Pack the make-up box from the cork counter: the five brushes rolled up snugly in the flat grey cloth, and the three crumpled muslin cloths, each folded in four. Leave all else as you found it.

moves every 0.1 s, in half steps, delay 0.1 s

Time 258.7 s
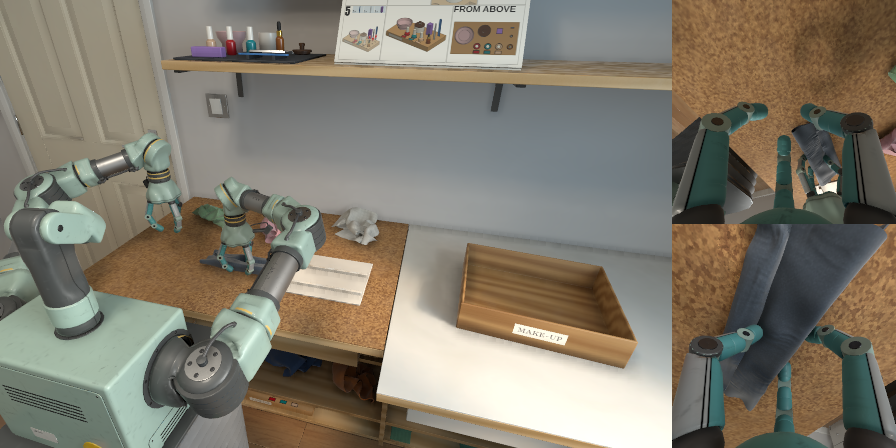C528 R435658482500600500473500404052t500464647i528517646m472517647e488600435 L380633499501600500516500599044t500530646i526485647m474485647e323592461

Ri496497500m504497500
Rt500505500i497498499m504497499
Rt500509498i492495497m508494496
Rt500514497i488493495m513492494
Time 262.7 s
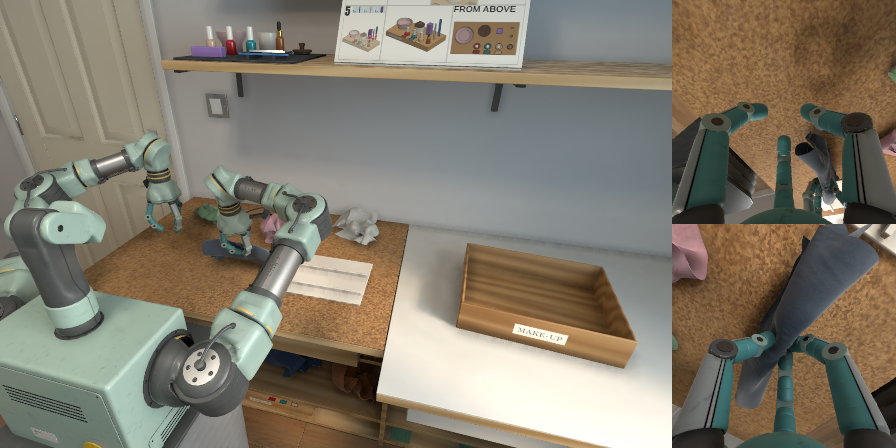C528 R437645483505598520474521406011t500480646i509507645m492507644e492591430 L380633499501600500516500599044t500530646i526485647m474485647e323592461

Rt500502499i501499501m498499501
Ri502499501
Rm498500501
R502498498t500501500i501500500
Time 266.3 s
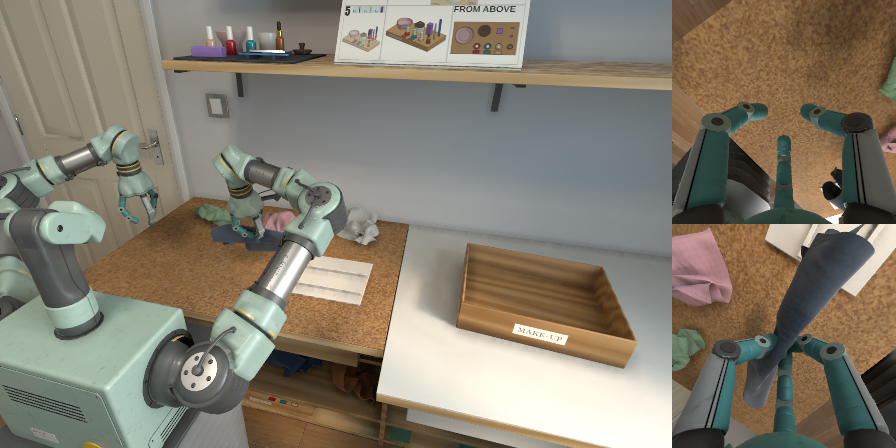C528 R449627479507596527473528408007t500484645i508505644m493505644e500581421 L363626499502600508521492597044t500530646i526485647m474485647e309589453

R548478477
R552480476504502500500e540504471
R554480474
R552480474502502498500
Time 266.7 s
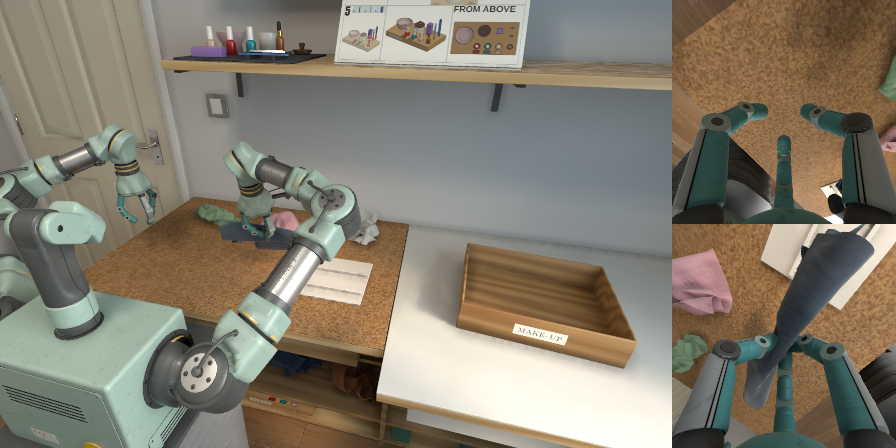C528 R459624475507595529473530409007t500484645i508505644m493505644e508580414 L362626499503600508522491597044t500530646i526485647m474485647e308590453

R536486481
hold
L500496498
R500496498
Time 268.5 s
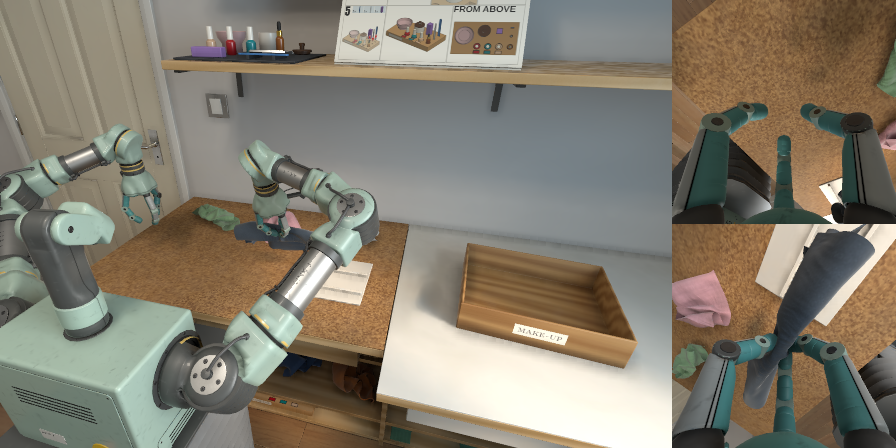C528 R468622472508595530473531409007t500484645i508505644m493505644e516580410 L366626499503600508522491597044t500530646i526485647m474485647e312589452

B502490500
B502490500
B502489500
B502489500
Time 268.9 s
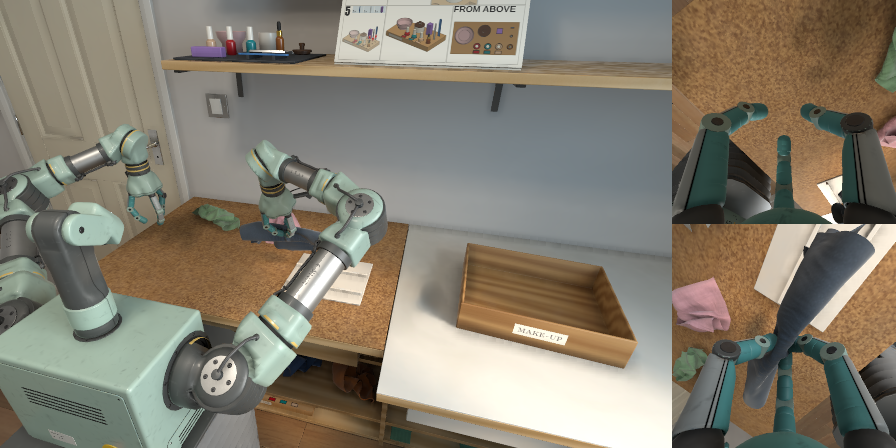C528 R472622472508595530473531409007t500484645i508505644m493505644e520580410 L370626498503600508522491597044t500530646i526485647m474485647e317590452

B502489500
B501490500
B501490500
B502490501
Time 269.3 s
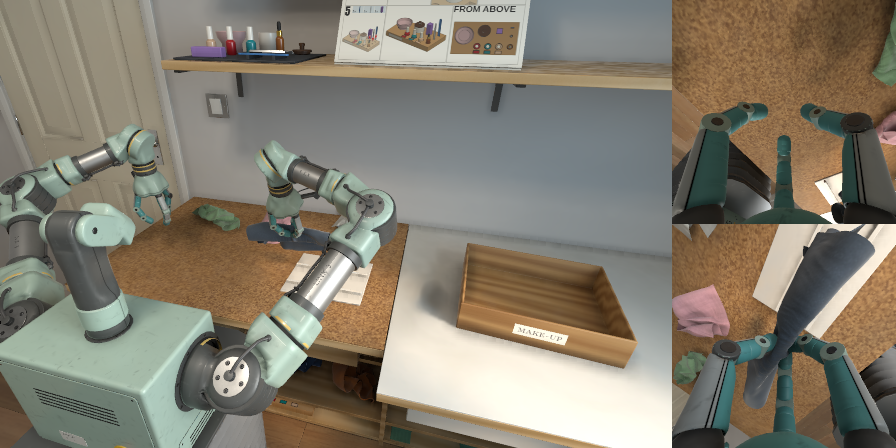C528 R477622471508595530472531409007t500484645i508505644m493505644e525579409 L376626498503600508522491597044t500530646i526485647m474485647e322589451

B502490501
B502491500
B501492500
B501493500
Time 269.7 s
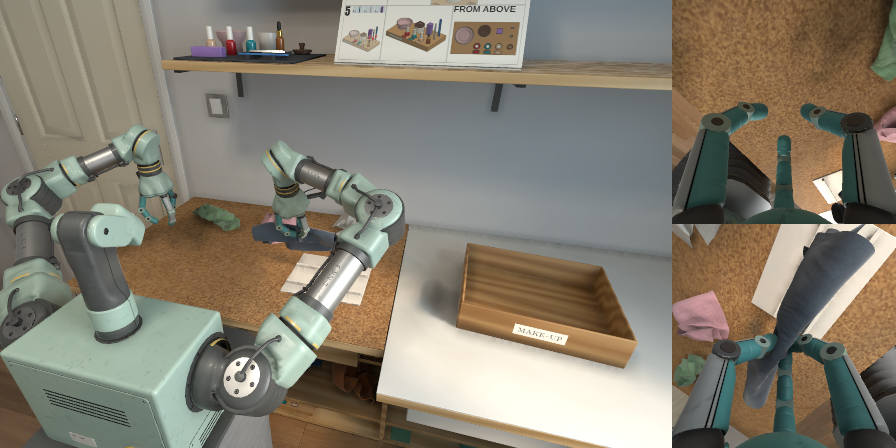C528 R481622471508595530473531409007t500484645i508505644m493505644e529580409 L379626497503600508521491597044t500530646i526485647m474485647e326589451

B501493500
B501494500
B501496500
B501497500
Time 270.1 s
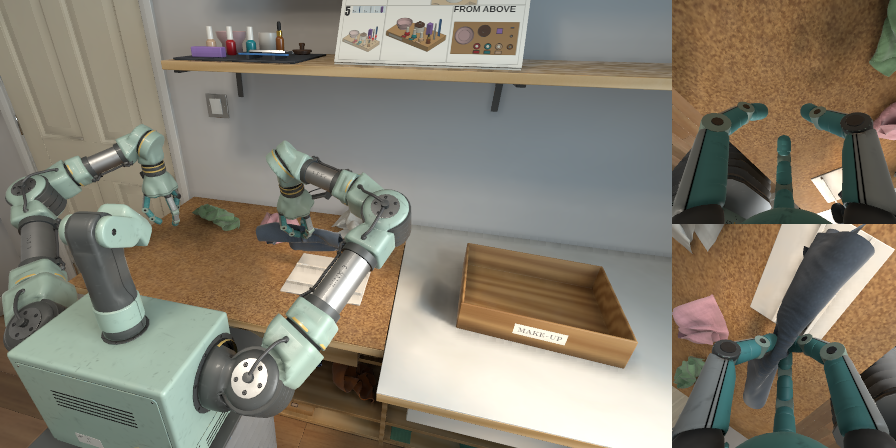C528 R483622471508595530473531409007t500484645i508505644m493505644e531579409 L382626497503600508521491597044t500530646i526485647m474485647e328589451

hold
hold
B500499500
B500498500
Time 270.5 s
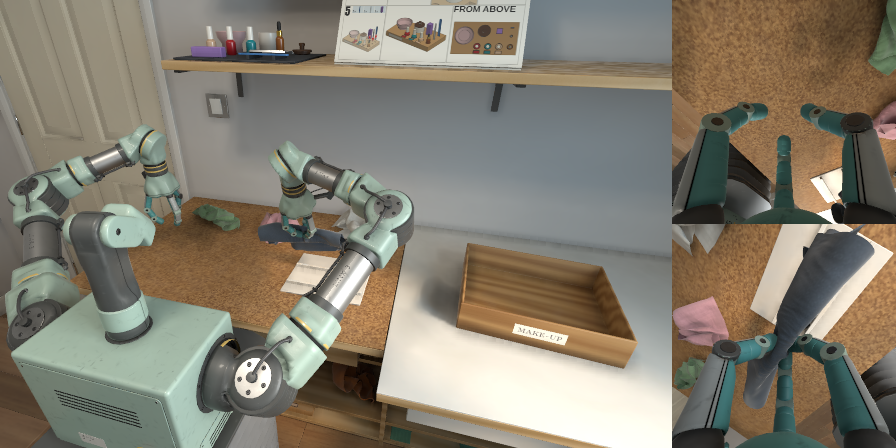C528 R484622471508595530473531409007t500484645i508505644m493505644e532579409 L383626497503600508521491597044t500530646i526485647m474485647e329589451

B500497500
B501495500
B501494500
B501493500
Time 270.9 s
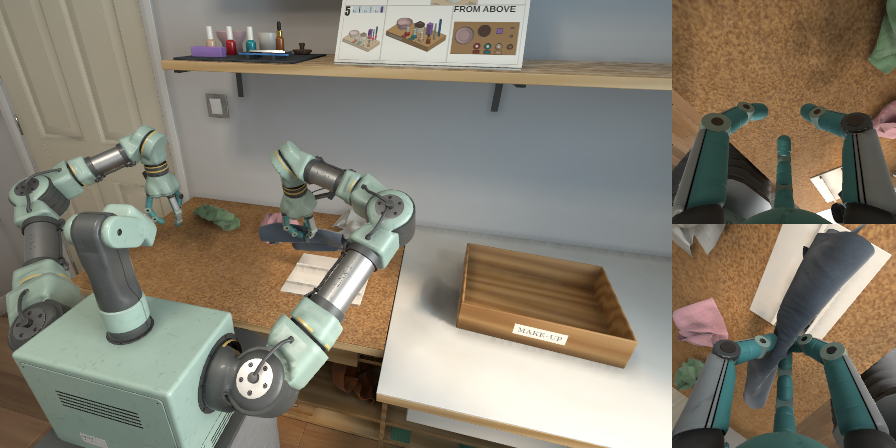C528 R485622471508595530473531409007t500484645i508505644m493505644e533579409 L384626497503600508521491597044t500530646i526485647m474485647e330589450

B501492500
B502491500
B502490500
B502490500
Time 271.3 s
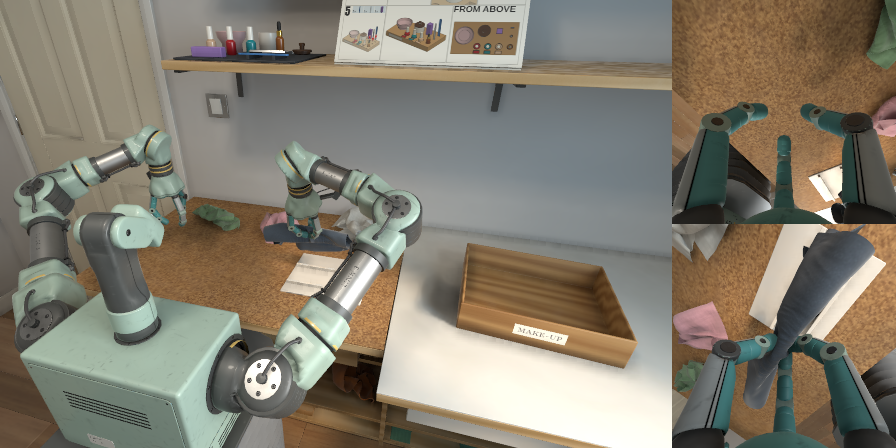C528 R489622470508595530473531409007t500484645i508505644m493505644e537579408 L387626497503600508521491597044t500530646i526485647m474485647e333589450

B501489500
B501489500
B502489500
B502490500
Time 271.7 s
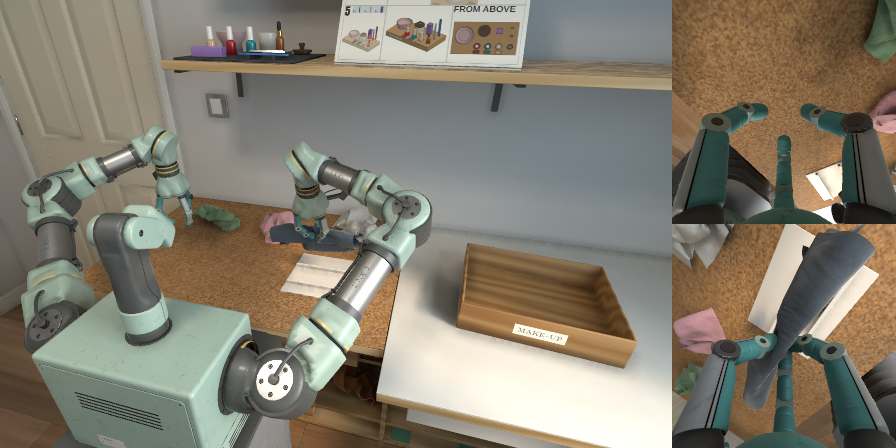C528 R494622470508595530473531409007t500484645i508505644m493505644e542579408 L392626496503600508521491597044t500530646i526485647m474485647e339589450

B502490500
R500498498 B502491500
B502492500
B501493500
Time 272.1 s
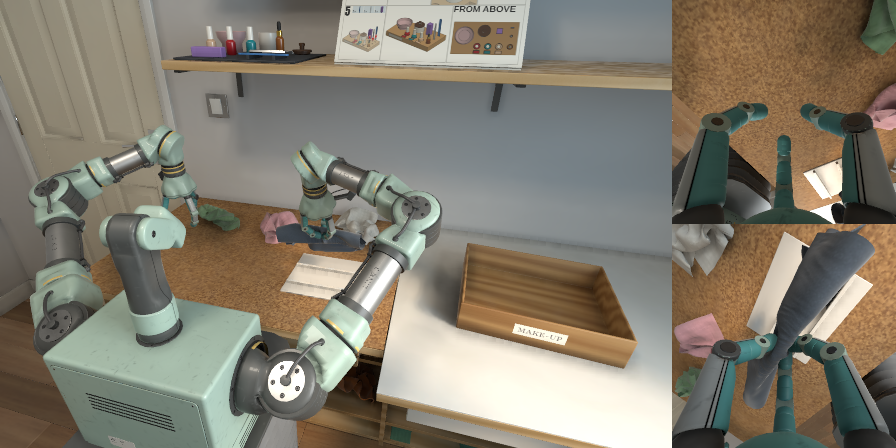C528 R498622470508595530473531409007t500484645i508505644m493505644e546580408 L396626496503600508521491597044t500530646i526485647m474485647e343589449

B501493500
B501494500
B500496500
B500498500
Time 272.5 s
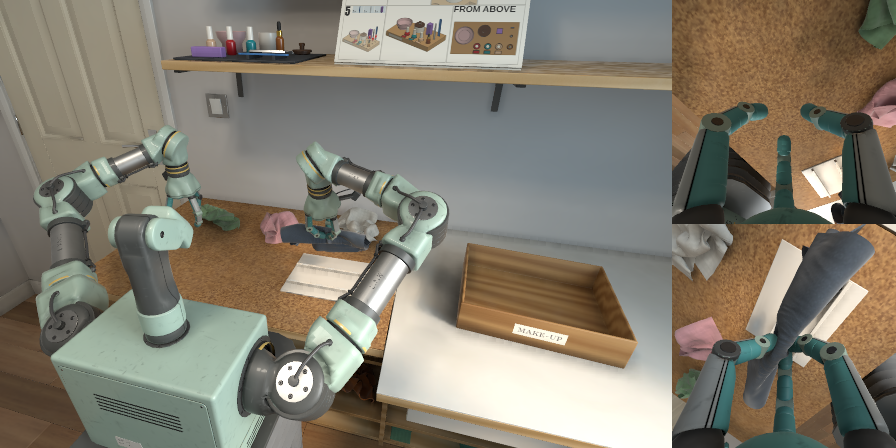C528 R501622469508595530473531409007t500484645i508505644m493505644e549580407 L399626496503600508521491597044t500530646i526485647m474485647e345589449

hold
hold
hold
hold
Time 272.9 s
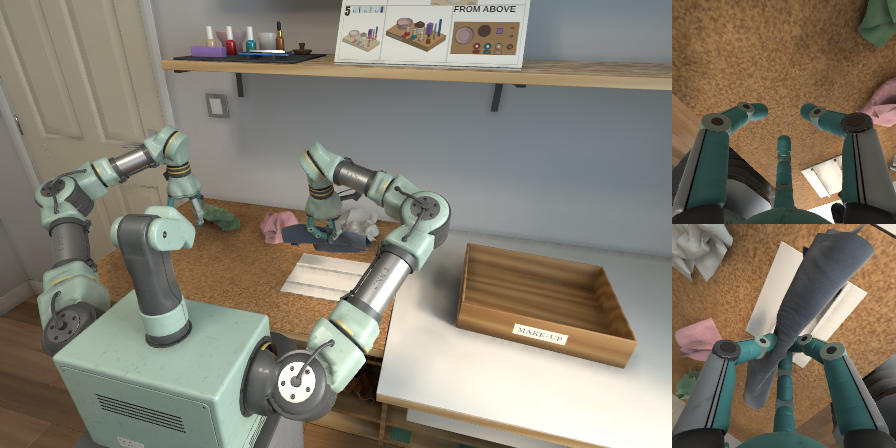C528 R501622469508595530473531409007t500484645i508505644m493505644e549580407 L399626496503600508521491597044t500530646i526485647m474485647e346589449

hold
R531494488
R559492482502502500500
R584490476
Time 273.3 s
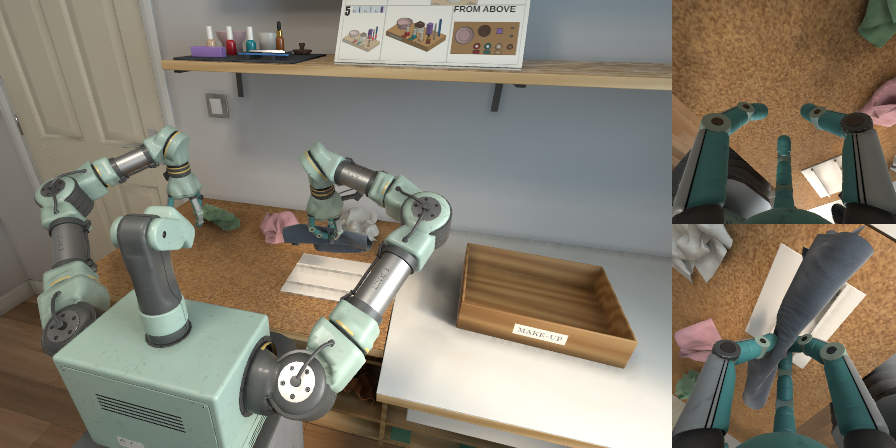C528 R503622469508595530473531409007t500484645i508505644m493505644e550580407 L399626496503600508521491597044t500530646i526485647m474485647e346589449

R588492474504504498500
R588492472
R586492474502504498500
R586492474502502498500
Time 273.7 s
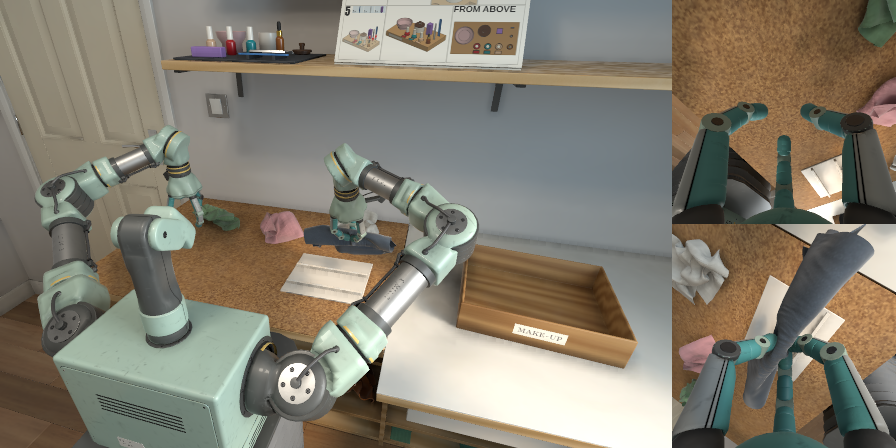C528 R518621465509594531471533410007t500484645i508505644m493505644e559581398 L399626496503600508521491597044t500530646i526485647m474485647e345589449

R588492474502504498500
R588494474
R586494474504504498500
R586494474
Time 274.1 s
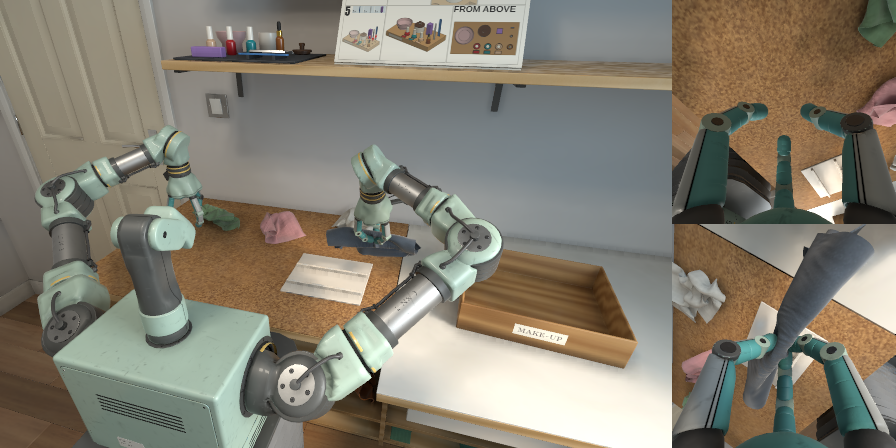C528 R536620460511594533469534411007t500484645i508505644m493505644e568584385 L399626496503600508521491597044t500530646i526485647m474485647e345590449

R586494474504502498500
R588494474502502498500
R586496474502504498500
R586496476502504498500
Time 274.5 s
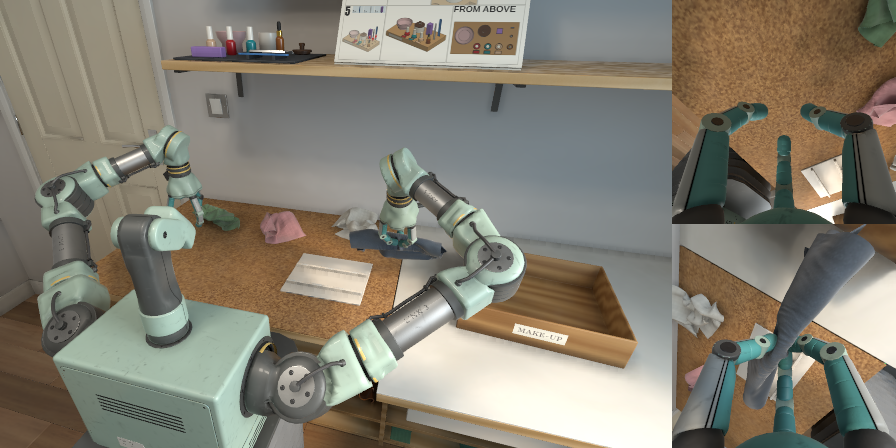C528 R551620456512593534468536412007t500484645i508505644m493505644e574588376 L400626496503600508521491597044t500530646i526485647m474485647e346590449

R586496476502504498500
R590496477504502498500
R594496475
R600498477504500498500
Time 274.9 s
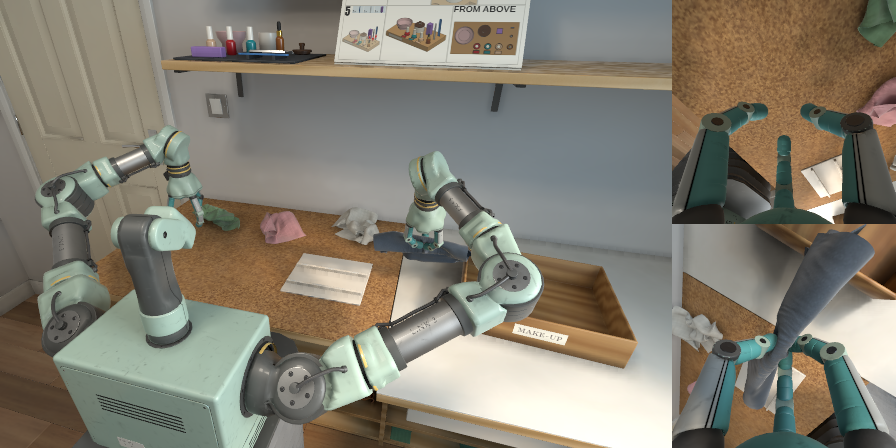C528 R565620453513593535467538413007t500484645i508505644m493505644e576590370 L400626496503600508521491597044t500530646i526485647m474485647e346590449

R606498480
R612498482504500498500
R616498483
R617498485504500496500
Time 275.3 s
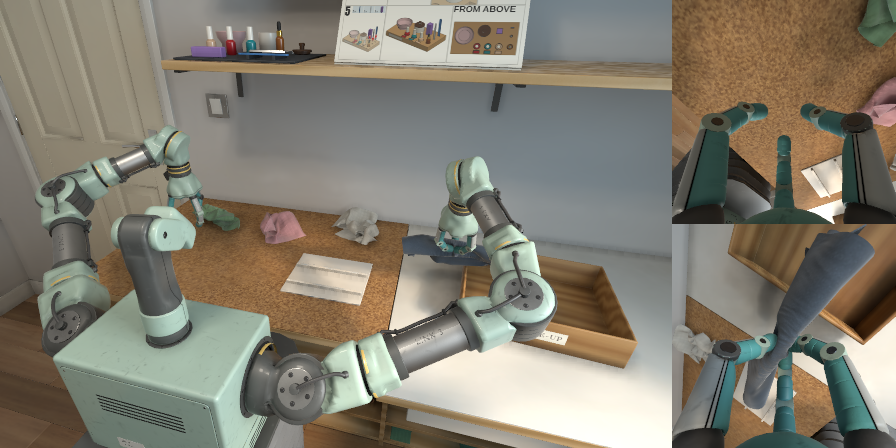C528 R586620449513592537467540414007t500484645i508505644m493505644e580595363 L400626495503600508521491597044t500530646i526485647m474485647e346590449

R619500487
R617500489
R615500489504500498500
R607498490
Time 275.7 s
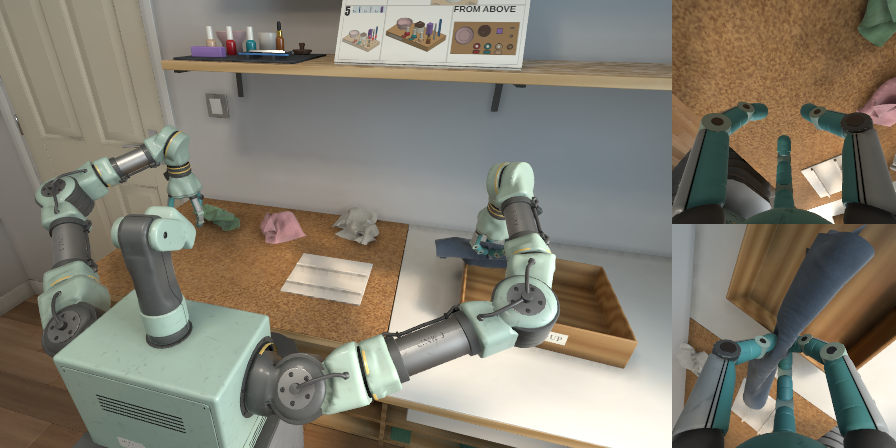C528 R607620447514591539468541415007t500484645i508505644m493505644e580596364 L400626495502600508521491597044t500530646i526485647m474485647e346590449

R603500492504500496500
R593500493
R585500494504502496500
R571500495
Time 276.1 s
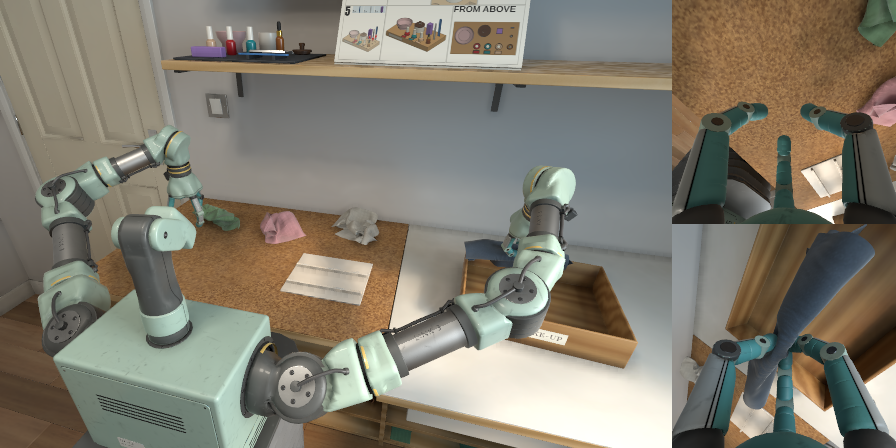C528 R623621447514590540469543415007t500484645i508505644m493505644e579596368 L400626495502600508521491597044t500530646i526485647m474485647e346590449

R560500496504502498500
R544500497
R528502498504500498500
R514504499
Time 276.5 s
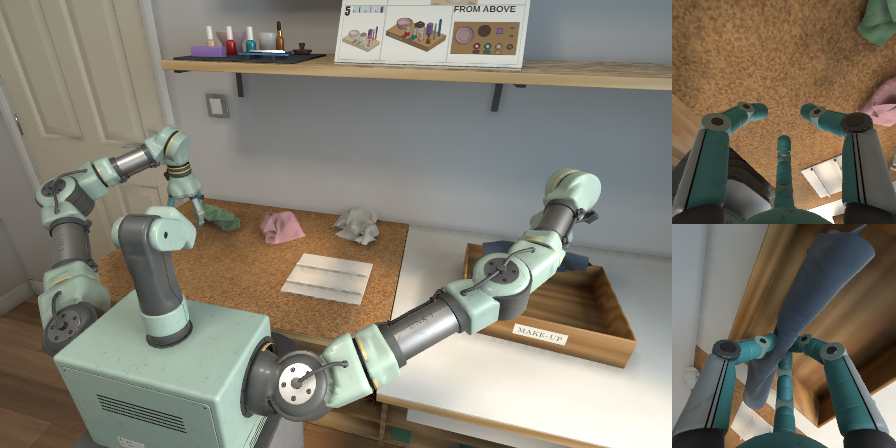C528 R634622446515590542468544416007t500484645i508505644m493505644e576595377 L400626495502600508521491597044t500530646i526485647m474485647e346590449

R506508498
R500514498
R498520498502500498500
R498528498
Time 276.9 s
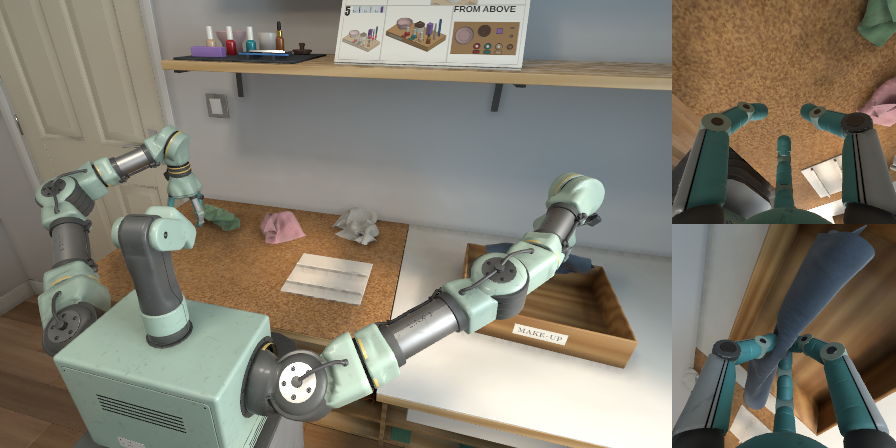C528 R635624447515589543468546417007t500484645i508505644m493505644e576596378 L400626495502600508521491597044t500530646i526485647m474485647e346589449

R498532498
R498536498
R496538500
R496540498502500500500
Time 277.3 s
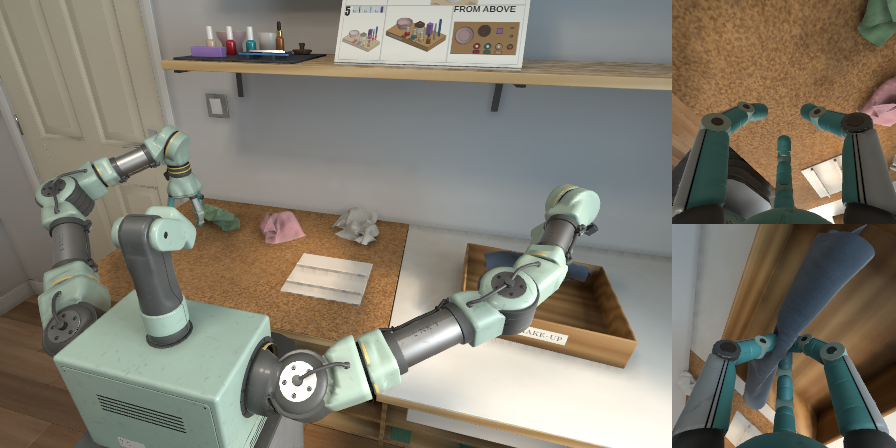C528 R636632447516589544469546417007t500485645i508505644m493505644e579601373 L400626495502600508521491597044t500530646i526485647m474485647e346590449

R496538498
R498524496
R496510498
hold
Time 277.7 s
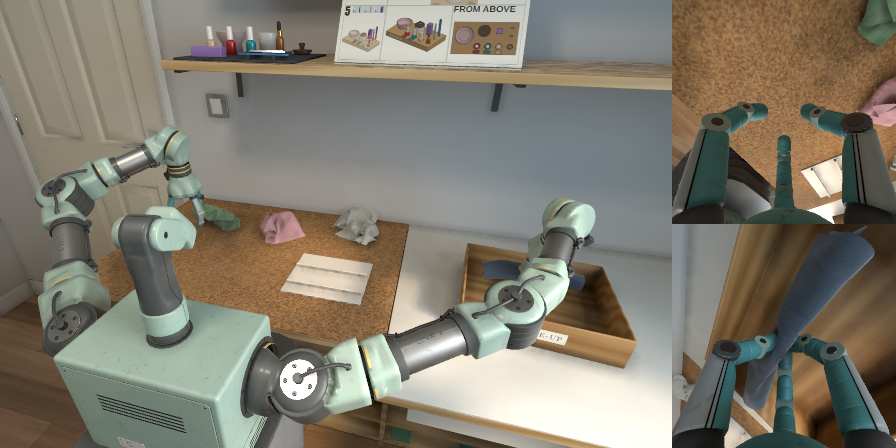C528 R636637447516588544469547417007t500485645i508505644m493505644e581604370 L400626495502600508521491597044t500530646i526485647m474485647e346590449

hold
hold
R498496498
hold
hold
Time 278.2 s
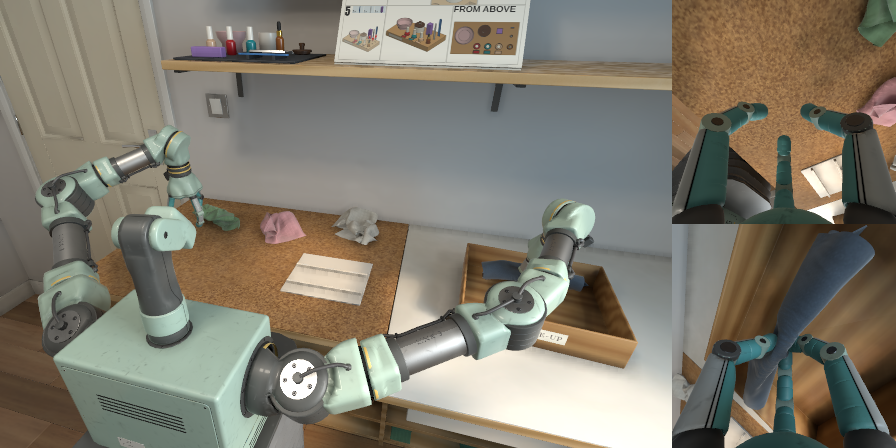C528 R636637447515588544469547417007t500485645i508505644m493505644e581605370 L400626495502600508521491597044t500530646i526485647m474485647e346590449

hold
R496506500502500498500
R496516500
R498524500504500498500
R500524502
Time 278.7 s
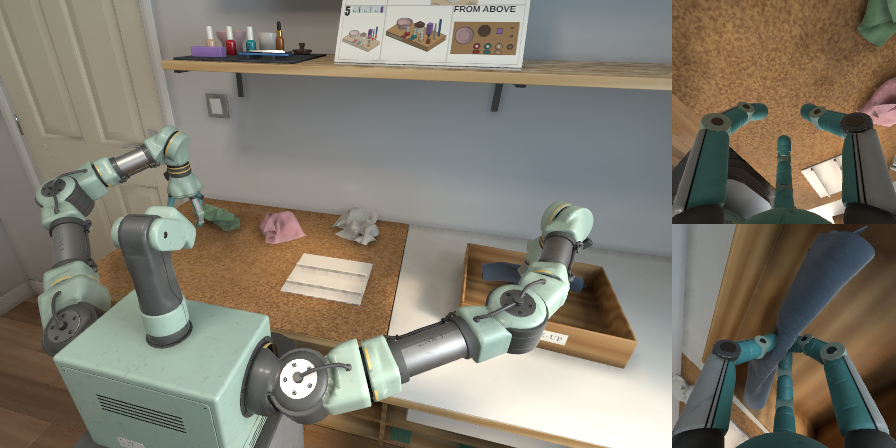C528 R636639447516588545469548418007t500485645i508505644m493505644e582606369 L400626495502600508521491597044t500530646i526485647m474485647e346590449

R500522504504500498500
R500522506504500498500
R499520508506500498500
R501520512506500498500
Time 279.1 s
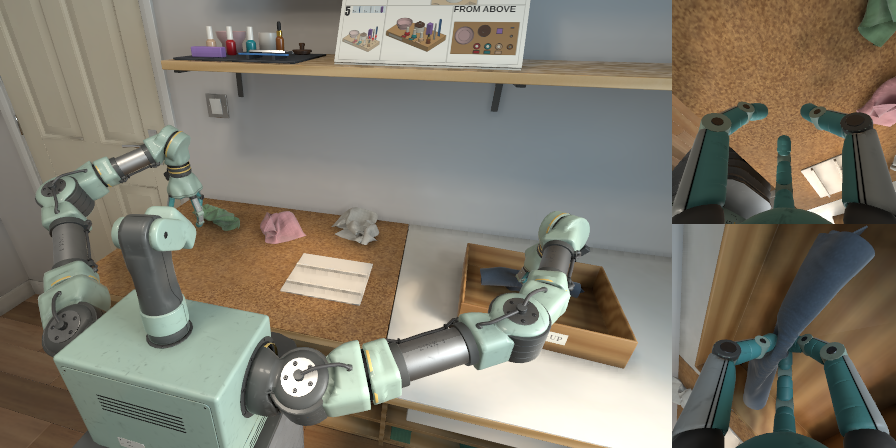C528 R636645448517586547469550419007t500485645i508505644m493505644e583610367 L400626495502600508521491597044t500530646i526485647m474485647e346590449

R505518516506500496500
R506518521506500496500
R506516525506500496500
R506516527508500497500
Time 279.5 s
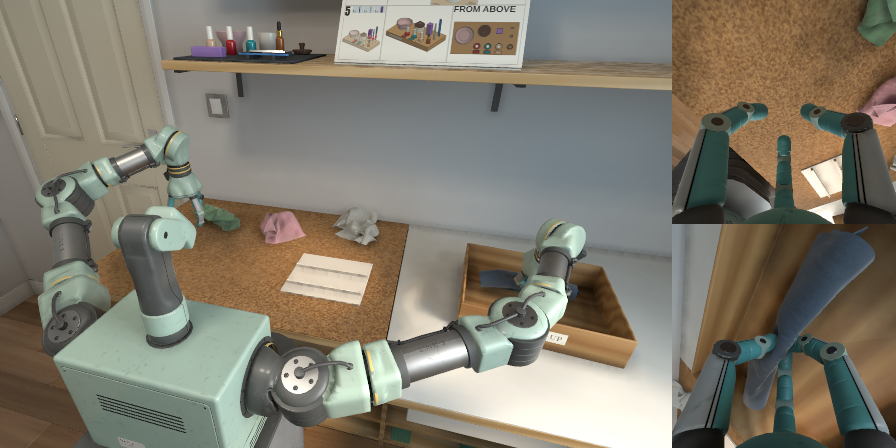C528 R638649452518584550470554421007t500485645i508505644m493505644e583612369 L400626495502600508521491597044t500530646i526485647m474485647e346590449

R506514527508500497500
R506514525508500497500
R506512523506500496500
R506510523506500496500
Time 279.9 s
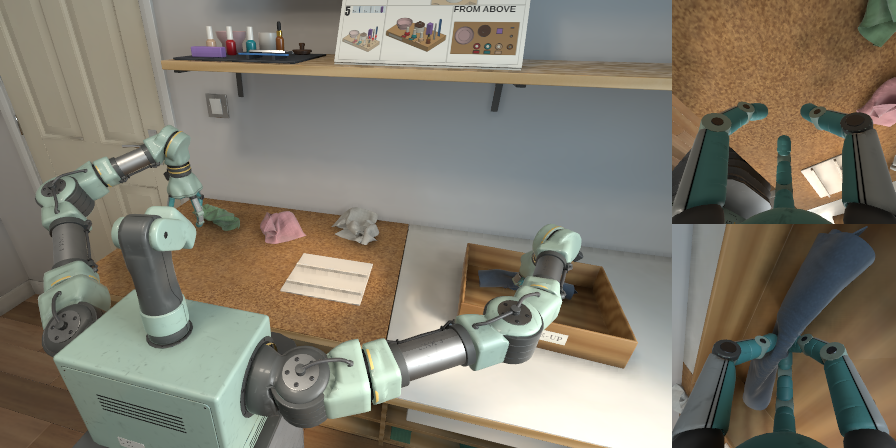C528 R639651456519582554471557423007t500485645i508505644m493505644e582614371 L400626495502600508521491597044t500530646i526485647m474485647e346590449

R506510521506500496500
R504510520508500497500
R505508518508500499500
R505508518508500499500
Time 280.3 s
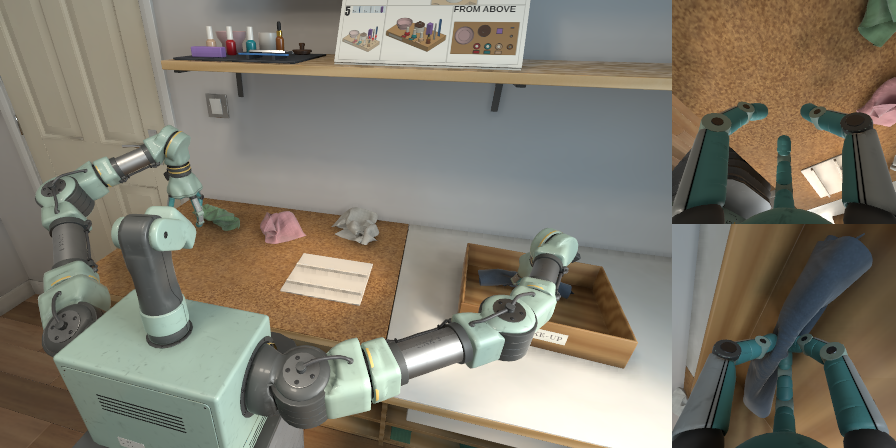C528 R641654461521579558472561426006t500485645i508505644m493505644e582616374 L400626495502600508521491597044t500530646i526485647m474485647e346590449

R504508520506500496500
R505510518506502496500
R503504514
hold
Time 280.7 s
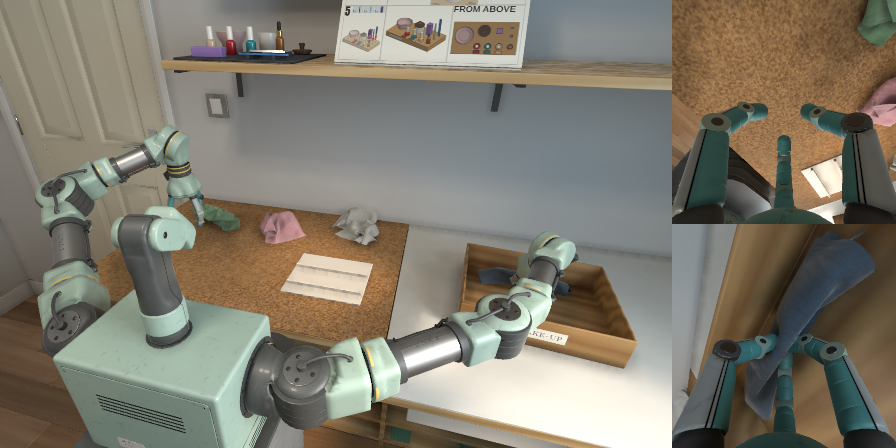C528 R642656464522577560472564429007t500485645i508505644m493505644e581618377 L400626496502600508521491597044t500530646i526485647m474485647e346590449

hold
hold
hold
R498500500
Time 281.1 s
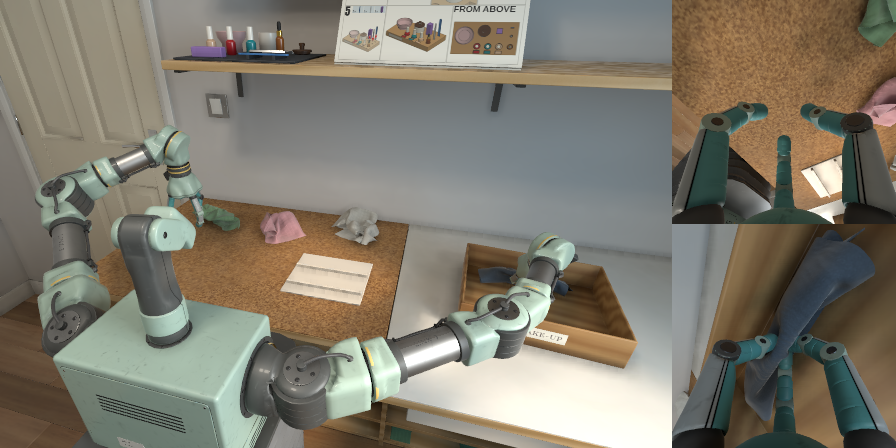C528 R642655465522576561473565429007t500485645i508505644m493505644e581618377 L400626495502600508521491597044t500530646i526485647m474485647e346590449

R498502500
R498506502502500500500
R498508502
R500510502502500500500
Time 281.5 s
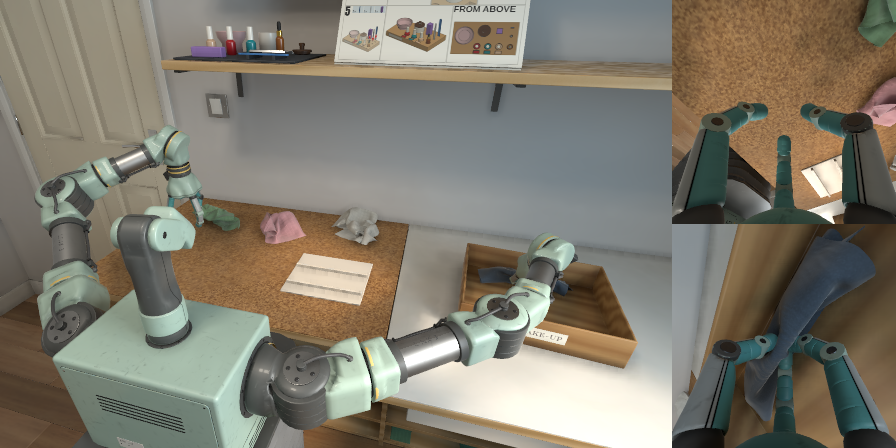C528 R642656465522576561473565429007t500484645i508505644m493505644e581618377 L399626495503600508521491597044t500530646i526485647m474485647e346590449

R498496498
hold
hold
hold
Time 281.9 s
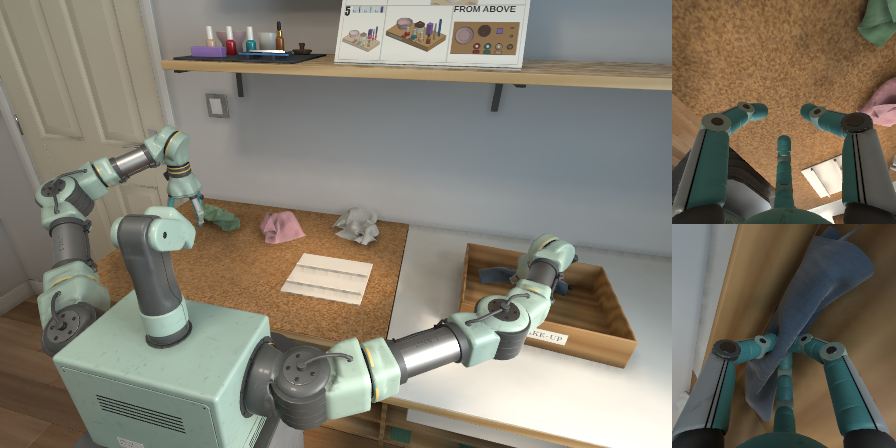C528 R642656465522576562473566430007t500484645i508505644m493505644e581618377 L400626496502600508521491597044t500530646i526485647m474485647e346590449

hold
hold
R494498498i491494495
R492498497t500505498i496497497m504497497
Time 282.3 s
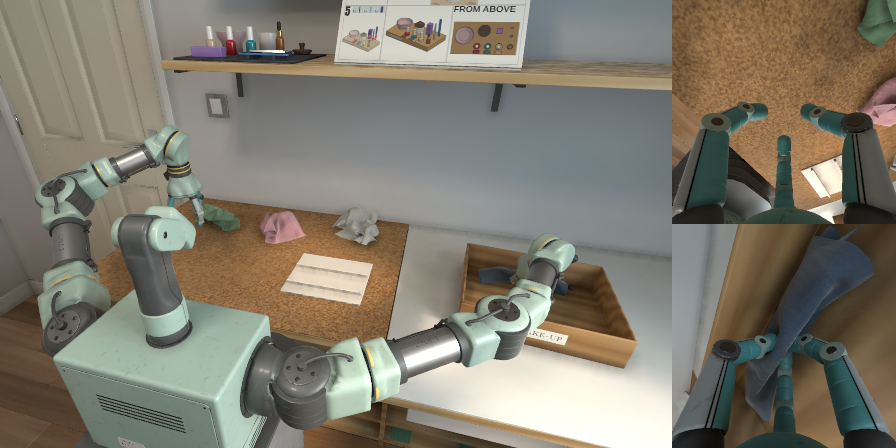C528 R642656465522576562473565430007t500484645i508505644m493505644e581618377 L400626495502600508521491597044t500530646i526485647m474485647e346590449

Rt500497500i506503501m493503501
R494496498t500496501i509505502m490505502
R494494496t500487501i517510502m482509502
R494492494t500493501i508504502m491504502
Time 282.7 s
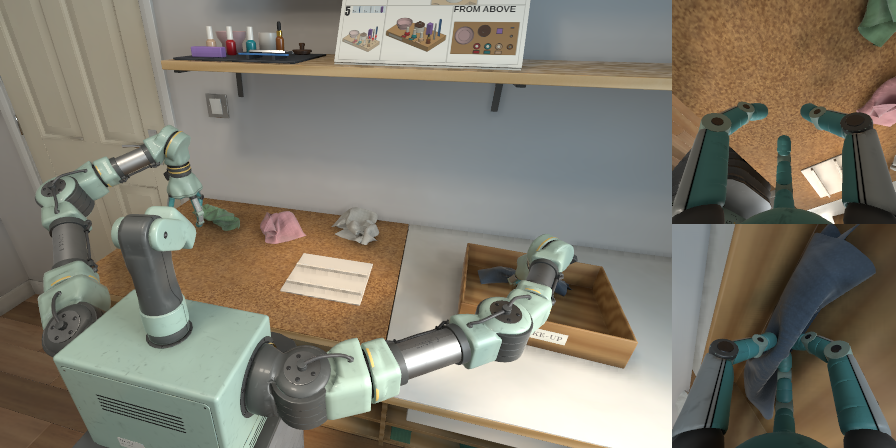C528 R642656465522576561473565429019t500481646i514508646m486509645e582618376 L400626495502600508521491597044t500530646i526485647m474485647e346590449

Rt500490501i510506501m490505501
R496492494t500490500i509505500m490505500
R496492494t500492500
R496492494t500499500i502501500m498501500
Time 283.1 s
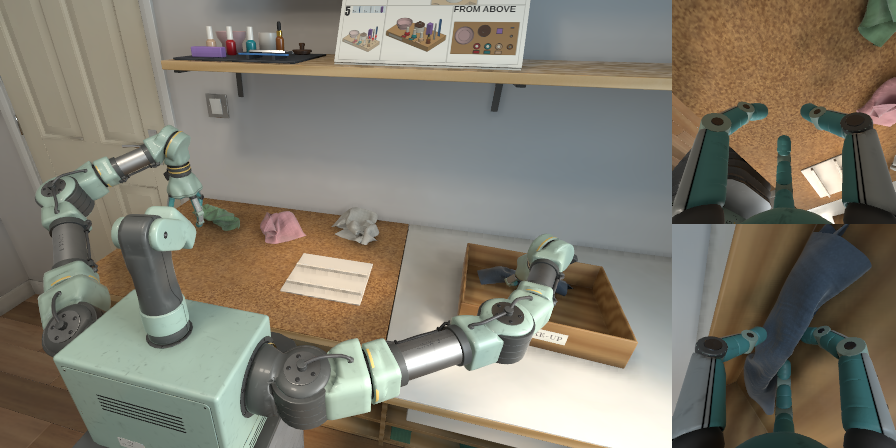C528 R641655464522576561473565430048t500467647i527516647m473515647e582618375 L400626495502600508521491597044t500530646i526485647m474485647e346589449

R495492492t500494500i507504500m494504500
R495492492t500493500m494504500
R493490489
R493490489
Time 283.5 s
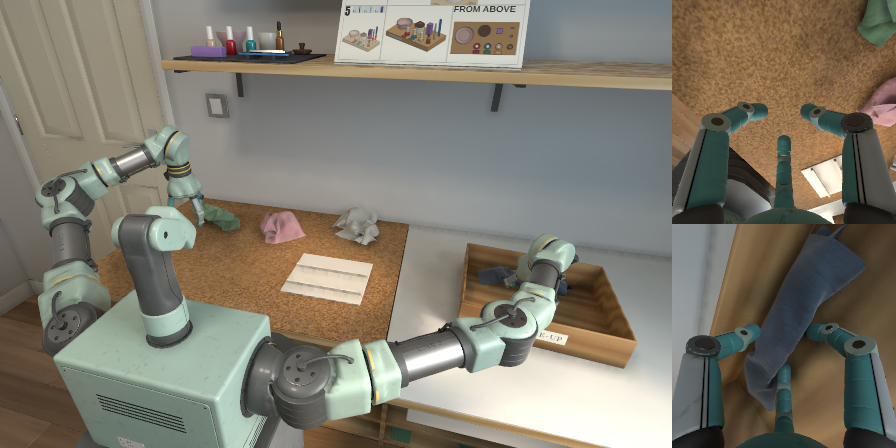C528 R641655463522576561473565430062t500460647i534519647m467519647e582618373 L400626495502600508521491597044t500530646i526485647m474485647e346589449

hold
Rm499500500
hold
R496496498
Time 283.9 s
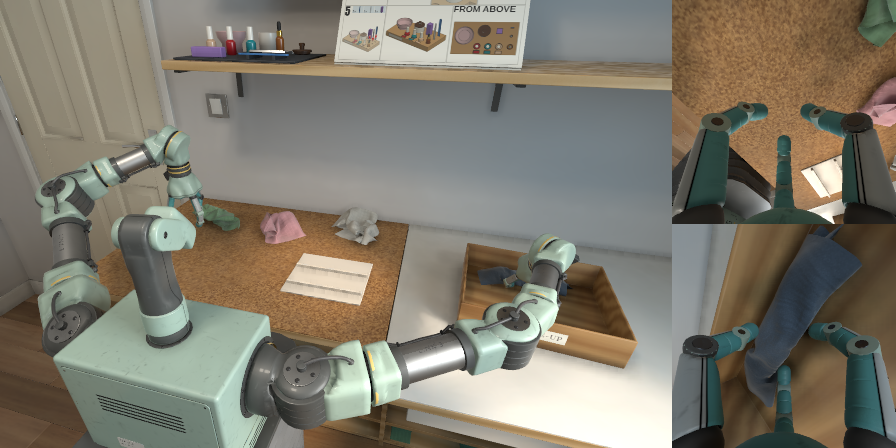C528 R641654462522576562473565430066t500459647i535520647m465520647e583618371 L400626495502600508521491597044t500530646i526485647m474485647e346590449

hold
hold
hold
hold
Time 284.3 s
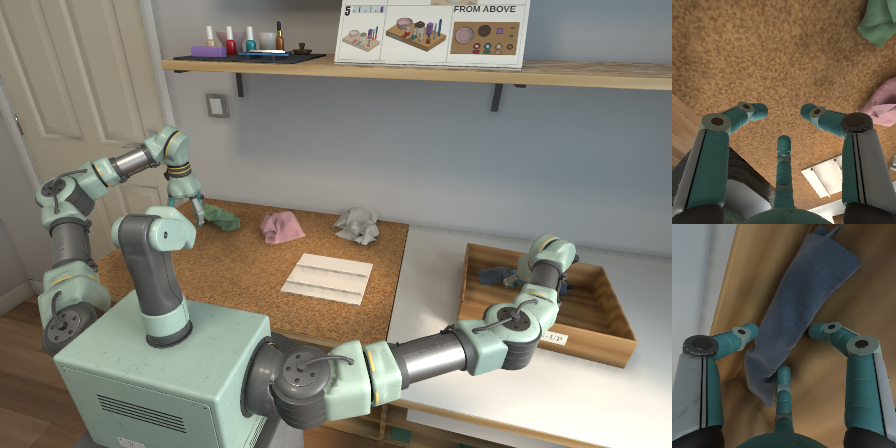C528 R641654462522576561473565430066t500459647i535520647m465520647e583618371 L400626495502600508521491597044t500530646i526485647m474485647e346590449

hold
R494494500
hold
hold
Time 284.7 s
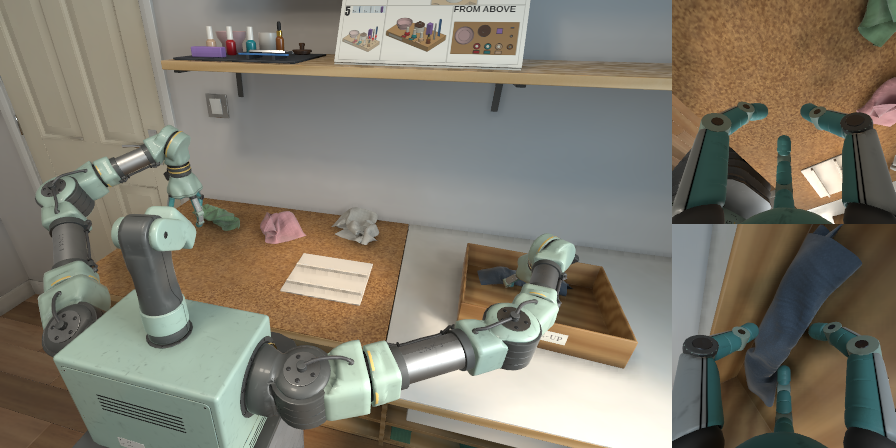C528 R640654462522576562473565429066t500459647i535520647m465520647e583618371 L400626495502600508521491597044t500530646i526485647m474485647e346590449

hold
R493492489498498500500t500498500i502501500m498501500
R489490483496498500500t500490500i510506500m491506500
R490486477494500502500t500488500i511506500m490506500
R490484479494500502500
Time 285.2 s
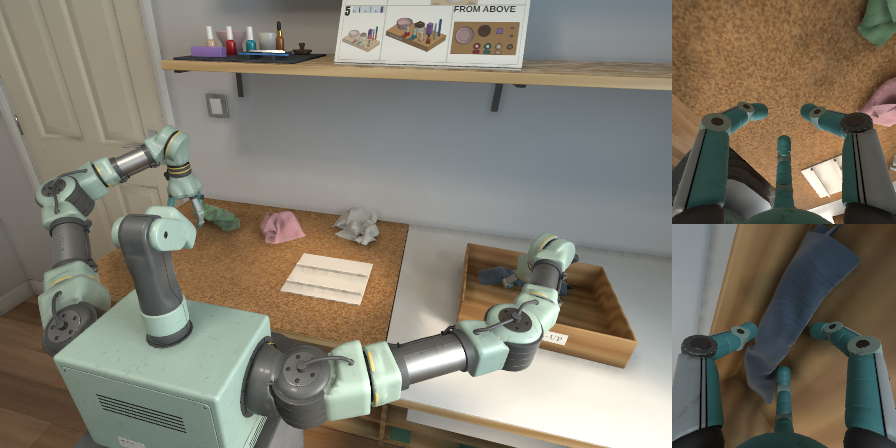C528 R640653461522576561473565429072t500456647i538522647m462522647e583617370 L400626496502600508521491597044t500530646i526485647m474485647e346590449

R491484481
R493482483496500502500t500497500i503502500m496502500
R497478484492500501500t500489500i510506500m490506500
R501474484490500503500t500485500i513508500m487508500
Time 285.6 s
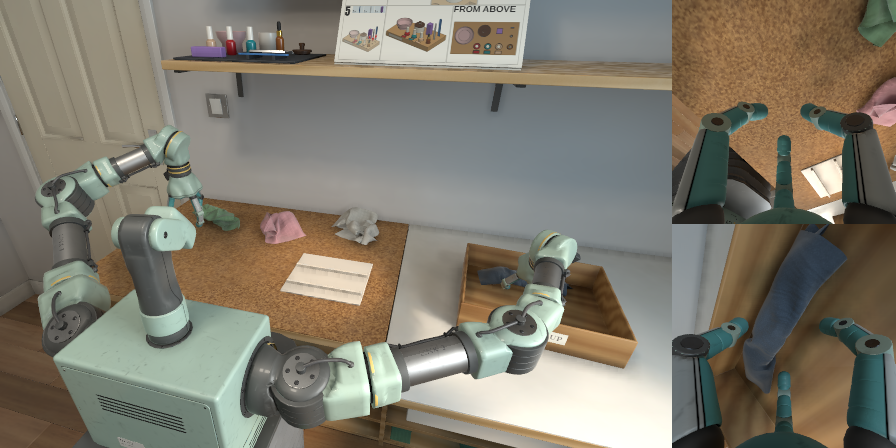C528 R639651457521578558472562427090t500446647i546526647m454526647e583616367 L400626495502600508521491597044t500530646i526485647m474485647e346590449

R503468486490500503500
R509466487490500503500
R511462487490500503500m498501500
R513466487490500503500
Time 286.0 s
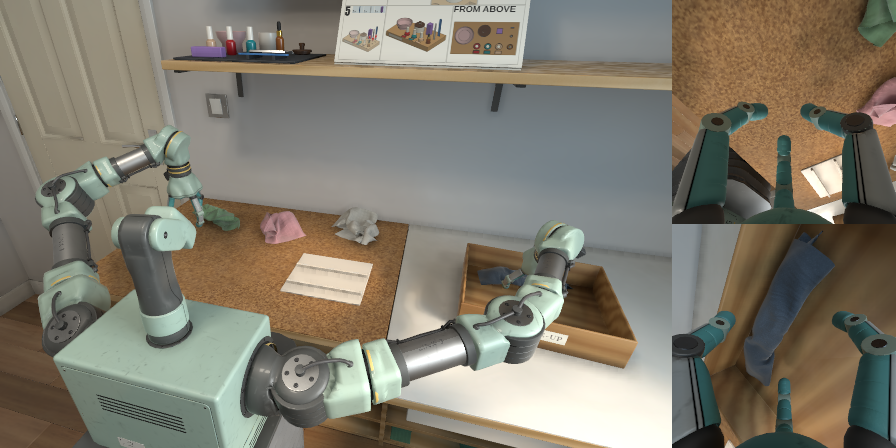C528 R640647455520582554471557423119t500432647i558534647m442534647e582612371 L400626495502600508521491597044t500530646i526485647m474485647e346590449

R511470489488500503500
R507478492490500503500
R500484496
hold
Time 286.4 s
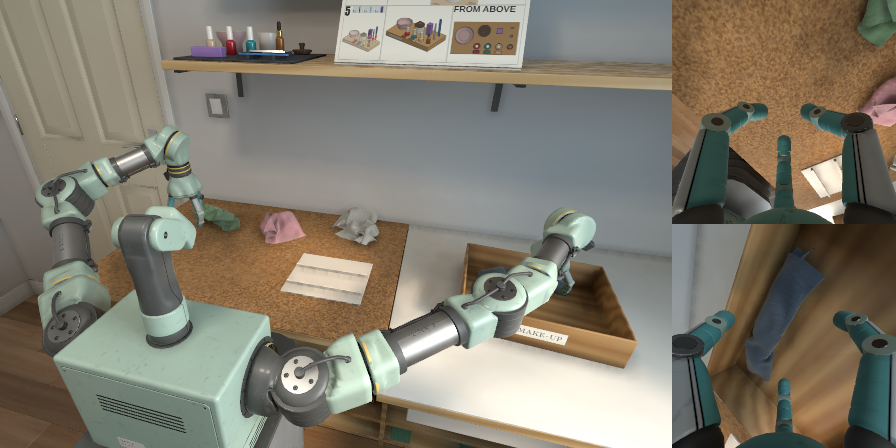C528 R642642453518586548470551419120t500432647i559534647m441534647e578607381 L400626495502600508521491597044t500530646i526485647m474485647e346590449

R496496496498500500500
hold
hold
hold
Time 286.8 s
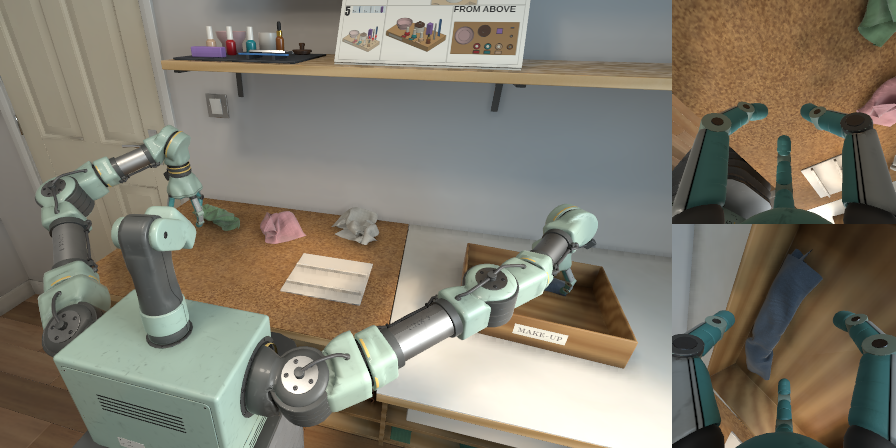C528 R642642453517587547470550419120t500432647i559534647m441534647e576606385 L400626495502600508521491597044t500530646i526485647m474485647e346589449

hold
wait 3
R494496496
hold
hold
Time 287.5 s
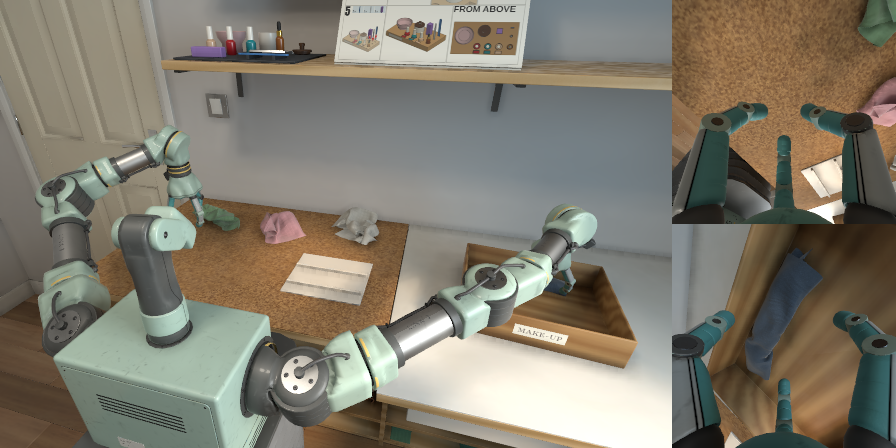C528 R642642453517587546470549419120t500432647i559534647m441534647e576606385 L400626496502600508521491597044t500530646i526485647m474485647e346589449

hold
R487484509500500494500t500506500i497498500m503498500
R478472520499502490500i491495500m509495500
R472464530497502486500i496498500m504497500
